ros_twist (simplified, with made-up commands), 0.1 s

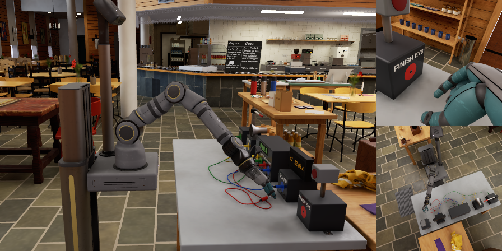R 592 -293 82, 57 5 -82, 10 -100 1, 15, tips 13 20 104, 13 59 105, 5 36 62. Base. Camera 207 -1354 588, 7 97 -23, 100 -7 2

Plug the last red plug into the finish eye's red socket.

twist: {linear: {x: -0.060, y: 0.215, z: -0.047}, angular: {x: -0.01, y: 0.00, z: 0.32}}
gripper: {position: 0.016}
thumb: {thumb_x: 0.000, thumb_y: 0.000, thumb_z: 0.000}
index: {index_x: 0.000, index_y: 0.000, index_z: 0.000}
middle: {middle_x: 0.000, middle_y: 0.000, middle_z: 0.000}
cmd_vel: {linear: {x: 0.000, y: 0.000}, angular: {z: 0.00}}
